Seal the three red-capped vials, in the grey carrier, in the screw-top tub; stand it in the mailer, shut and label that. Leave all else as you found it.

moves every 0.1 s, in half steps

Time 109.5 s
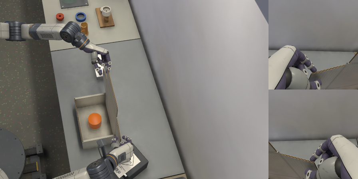C558 R514831395486562577598500518006t515532624i515563625m506543574r490540566l479539559e422829334 L495831475525562425405500469006t515468624i515438625m506456574r490460566l478461560e389837530

Rt500504500 Lt500496500i500505500
Rt500504500i501496500 Lt500496500i500505500
Rt500504500i501496500 Lt500496500i501505500
Rt500504500i501496500 Lt500496500i501505500
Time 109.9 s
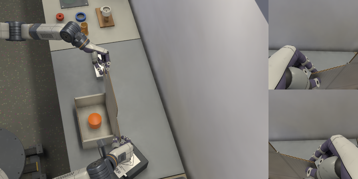C558 R514831395486562577598500518000t515536624i516558625m506543574r490540566l479539559e422829334 L495831475525562425405500469000t515464624i516444626m506456574r490460566l478461560e389838530

Rt500505500i500496500 Lt500496500i501505500
Rt500505500i500496500 Lt500495500i500504500
Rt500505500i500496500 Lt500497499i500504499
Rt500503499i500497499 Lt501492497i501509496m500500498r500500498l501500498
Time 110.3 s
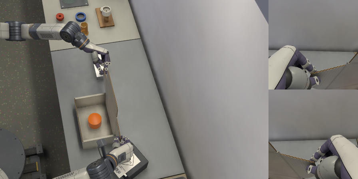C558 R514831395486562577598500518000t515540625i516555626m506543574r490540566l479539559e422829334 L495831475525562425405500469000t515461625i516447626m506456574r490460566l478461560e389837530

Rt501508497i502492497m500500498r500501498l500500499 L500502500t502487495i503514494m500500497r500500497
Rt501513494i502487494m500500497r500500497l501500497 Lt502486495m500500497l501500497
Rt501515494i502487494m500500497 Lt501486495i502514495m500500497r500500497
Ri502486495m500500497r500500497 Lm500500497r500500497l501500497
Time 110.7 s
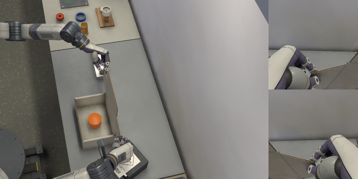C558 R514831395486562577598500518000t515541624i516554625m506544571r491540564l479539557e422829334 L495831475525562425405500469000t516461624i517448626m506456571r490460563l479461557e389838530

Ri502487495m500500497r500500497l501500498 Li502514494m500500497r500500497
Rm500500497l501500498 Lm500500497r500500497l500500498
Rm500500497r500500497l500500498 Lm500500497r500500497l500500498
Rm500500497l500500498
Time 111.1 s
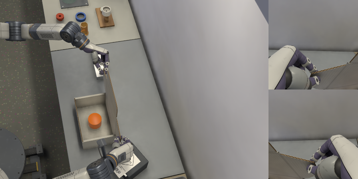C558 R514831395486562577598500518000t515541624i516554625m506544567r491540560l479539554e422829334 L495831475525562425405500469000t516461624i519448625m506456567r490460559l479461554e389838530

Lm500500497r500499497l500499498
R496500499500506500500m500500497r499501497l500501498 L496498499498498499500
R492500499502512501500 L493500497498490499500
R484500496503520499500 L485500494498480499500t501486495m500499498r499499499l500499499
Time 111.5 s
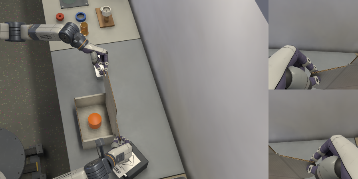C558 R514831395490561578599501512000t515541624i516554625m507544564r490541557l479540552e420829333 L494831475528561426407500464000t516460624i519448625m506456564r490459557l479460552e388839530

R478500496503528499500m500501498r500501499l500501499 L478500491498472499500
R471502497504538500500 L473500487497464497500
R466502500506544500500 L470500482497456497500r500498499l500499499
R462502505506548500500t503514495r500501499l500501499 L470502478495452496500
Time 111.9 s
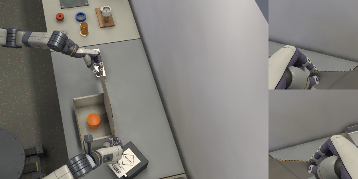C558 R508831394513559580599500484000t514542624i516554625m507545563r490541557l478541552e410832324 L489831473549559436420500440000t515459624i519447626m506455563r490458556l478459551e384846526

R461502511506548500500 L470500471495450496500
R460502519507546498500 L473502466495452496500t503489496i500516494e503528441
R461502523508544497500 L477500461495454496500e516506459
R464502527506544496500t505510497i503484494r499501500 L480502458496458494500t506491497i501517493e525492469
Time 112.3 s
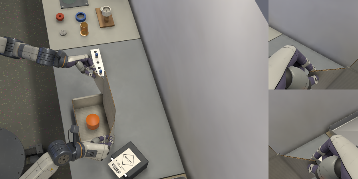C558 R501831397539555574588499453000t514544623i516556626m507545563r490542556l478542551e403838323 L484831468570555454445500417000t513458623i516446626m506455563r490457556l478458550e384851516

R468504528505544498500 L484504457498458495500e528494455
R472502528505538498500 L488504459498462495500e526500439
R476502529505530498500 L491504458498470495500e519504439
R478504530505524498500 L492504460498478495500
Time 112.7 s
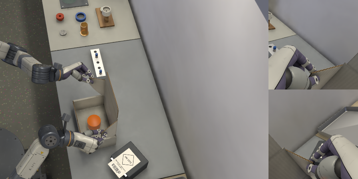C558 R496831401558551563574500432000t516542624i517555626m507545563r489543556l478542551e402849334 L482831461581551472467500406000t515459624i516447626m506455563r490457556l478458550e388851506

R480504531505520498500t501513495 L494504461500482496500
R482506530503516497500 L497506464499484497500
R481510527503514497500 L497510464499486497500e513494466
R480514524503514497500 L493514467499488497500e514488482
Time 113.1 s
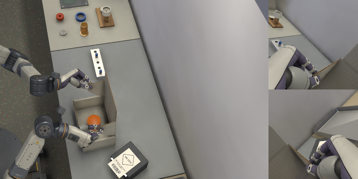C558 R493832405566548558566500425000t517541625i517555626m507545563r489543556l478542551e401855343 L481831456585548480477500403000t516461624i516447626m506455563r490457556l478458550e391851497

R478518519503510499500 L489518474501490498500t503486495i503515494e515486495
R478522513500506500500 L484524481501494498500e506494500
R476528506 L482530486e495506502
R478534502 L481534488e486514503
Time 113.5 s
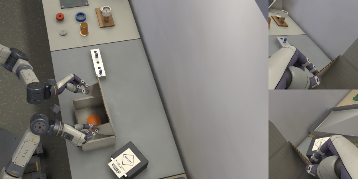C558 R488835407571546553560499420000t516541625i517556626m507545563r489543556l478542551e398859346 L477835452588545485483500401000t517461625i518447626m506455563r490457556l478458550e392850497

R478540500 L480540490e481516504
R481542499 L484542492
R486542499500496504500e473504481 L488542493
R492538499e479500481 L491538496500504504500
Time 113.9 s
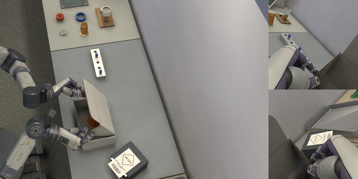C558 R484841406571546554561499420000t516540625i517556626m507545563r489543556l478542551e391860342 L473841451588545485483500401000t517461625i518447626m506455563r490457556l478458550e388854497

R496534500499494504500 L494534500500506506500
R498528499499494504500 L497530501
R499524497499494504500 L499526504500506504500
R503518497499492504500 L497520501500502504500
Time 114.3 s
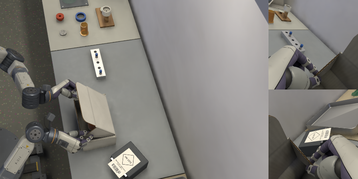C558 R483846404569546555563499422000t516540625i517556626m507545563r489543556l478542551e388860339 L471846452587546483481500402000t517462625i518447626m506455563r490457556l478458550e385856499

R509512499499488504500 L497514497500496504500
R517508500499484504500 L492508488500490504500e512494481
R522506500499480504500 L488506482501484503500e522486476
R523504500501478503500 L488506482501482503500e527482474
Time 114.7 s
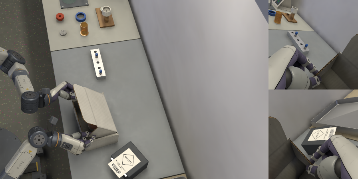C558 R486847404562548562571499430000t516540625i517555626m507545563r489543556l478542551e388857334 L469847450588546492491500400000t517462625i518447626m506455563r490457556l478458550e387855496

R520504499501482503500 L491506484501484503500e522482476
R513502501499486502500 L494504489500490504500e515488484
L498504493e507494492
hold
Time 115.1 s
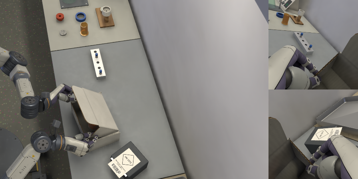C558 R488847404557548567576499435000t516540625i517555626m507545563r489543556l478542551e390853330 L468847449588547498498500400000t517462625i518447626m506455563r490457556l478458550e390852493

hold
R502502501t500511496i501488496 Lt500485495
Rt500504499i500496499
R503502499t500499500i500501500
Rt500497500i500503500
R503500499t500495500i500505500
R503498497t500488499i499511499m500499505r500499502l500498504
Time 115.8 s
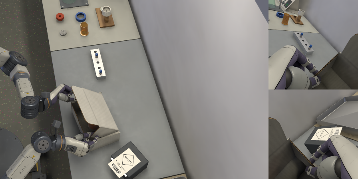C558 R488847404557548567576500435000t515537625i516559626m507545563r489543556l478542551e390853330 L468847449588547498498500400000t517462625i518447626m506455563r490457556l478458550e390852493

R501498496t500491499i499511499m500499504r500498506l500499503
R498498495m500499508r500499504l501498506
R482498491t500499500i499500500l501500503
R468496483i500497500m500500503r500500502l500500503
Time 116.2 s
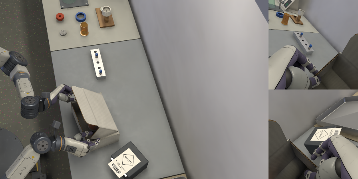C558 R487847403557548567576500435013t515528624i515569625m507543569r490541561l478540555e389852328 L468847449588547498498500400000t517462625i518447626m506455563r490457556l478458550e390852493

R454494474m500500502l500500502e463484462
R448492467t500497500i500501500m500500502r500500502e456474453
R448490456499498497500r500500502e447462443
R453482454495494492500m500500502r500500502l501500501e445450436
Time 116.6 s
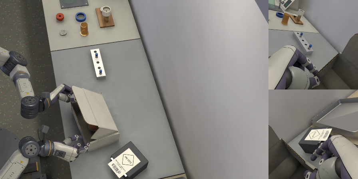C558 R477845396557548567576499436014t515527624i515568625m507543572r490541563l478540558e380848319 L468847449588547498498500400000t517462625i518447626m506455563r490457556l478458550e390852493

R464464477488484482500r500500502
R473442509480474473500
R477430527476468469500r500499501l500499501
R478426530473466466500
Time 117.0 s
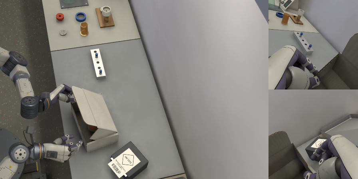C558 R470836395555547569583482447015t515526624i515568625m507543574r490541565l479540559e376837309 L468847449588547498498500400000t517462625i518447626m506455563r490457556l478458550e390852493

R478426530473466466500r500499501e516432463
R477422532473466464500e518426464
R477424532475466465500e519424469
R477426532475466465500
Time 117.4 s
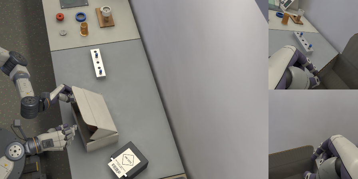C558 R465818402549548573584450478015t515526624i515568625m507543574r490540566l478539560e379822302 L468847449588547498498500400000t517462625i518447626m506455563r490457556l478458550e390852493

R484434537473466466500
R494446543474468466500
R510466547476470467500
R521482551479472471500e551514522
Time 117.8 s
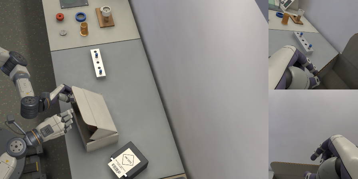C558 R463807411544551574571429507015t515526624i515568625m507543574r490540566l478539560e387811301 L468847449588547498498500400000t517462625i518447626m506455563r490457556l478458550e390852493

R526492549482476476500e553526529
R523496545485480479500e549520528
R517498532489486485500
R511500517
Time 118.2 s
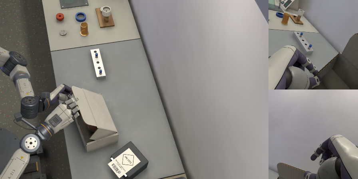C558 R467806420541553574557422525015t515526624i515568625m507543574r490540566l478539560e396814306 L468847449588547498498500400000t517462625i518447626m506455563r490457556l478458550e390852493

R505500504499498497500
hold
hold
R507514505499502502500
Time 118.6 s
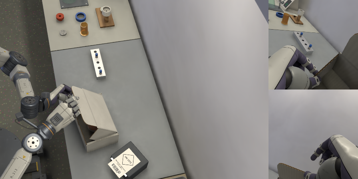C558 R468806420541553574555421526015t515526624i515568625m507543574r490540566l478539560e397815306 L468847449588547498498500400000t517462625i518447626m506455563r490457556l478458550e390852493

R516528508498504506500
R520534510498506506500
R518530509499506504500
R510520506
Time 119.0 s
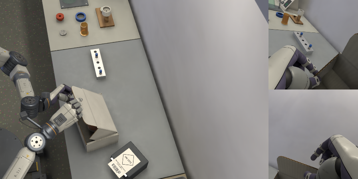C558 R471812422542555572559423525015t515526624i515568625m507543574r490540566l478539560e399819309 L468847449588547498498500400000t517462625i518447626m506455563r490457556l478458550e390852493

hold
R502500501499500502500
Rt500504500i500496500
hold
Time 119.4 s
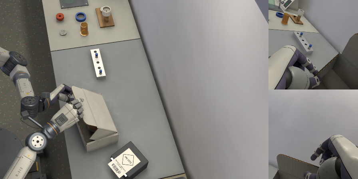C558 R471813423541556572560424525014t515526624i515568625m507543574r490540566l478539560e400819310 L468847449588547498498500400000t517462625i518447626m506455563r490457556l478458550e390852493

Rt500504500i500496500 Lt501484494i501514495
Rt499504500i500496500
Ri500496500
Rt500503500i501496500
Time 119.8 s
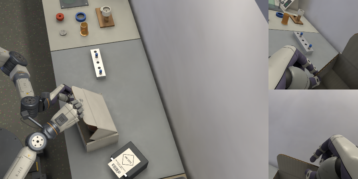C558 R471813423541556572560424525007t515531624i515563625m507543574r490540566l478539560e400819309 L468847449588547498498500400000t517462625i518447626m506455563r490457556l478458550e390852493

Rt500504500i500496500
Ri500496500
Rt500504500i500496500
Rt500504500i500495500
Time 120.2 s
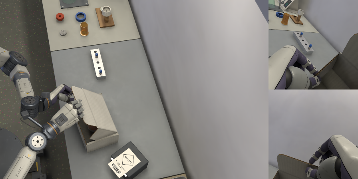C558 R471813423541556572560424525000t515535624i516558625m507543574r490540566l478539560e400819309 L468847449588547498498500400000t517462625i518447626m506455563r490457556l478458550e390852493

Rt500504500i501495500
Rt500504500i501495500
Rt500501500
Rt501506498i501494498r500500499l501500499
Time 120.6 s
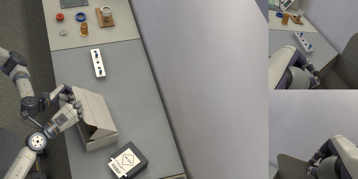C558 R471813423541556572560424525000t515538625i517554626m507543574r490540566l478539560e400819309 L468847449588547498498500400000t517462625i518447626m506455563r490457556l478458550e390852493

Rt501513495i502488494m500500497r500500497l501501498
Rt502519492i503482491l501501497
R500502500501500496500m500500497r500500497
R496504499508500486500t502518493i503482492m500500497r500500497l501500498
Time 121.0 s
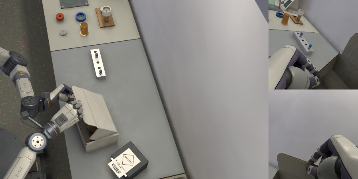C558 R471813423542555572558422525000t516540624i518552625m507543570r490540563l479540557e400820310 L468847449588547498498500400000t517462625i518447626m506455563r490457556l478458550e390852493

R490510498513500473500m500500497l501500498
R487516495516500465500m500500497r500500497l500500498
R484524492516500463500m500500497l500500498
R484530492516500463500m500500497r500501497l500500498
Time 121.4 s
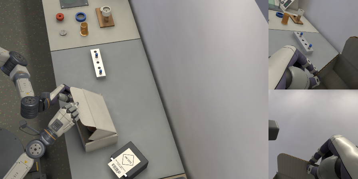C558 R469816422553535577538409516000t516541623i516553625m507543567r490540560l479540554e388842317 L468847449588548498497500400000t516462625i518448626m506455563r490457556l478458550e390852493

R484534492514500465500
R486538492513500466500t501516494i504480491m500500497r500501498l500501498
R490542494514500469500
R493544495513500473500
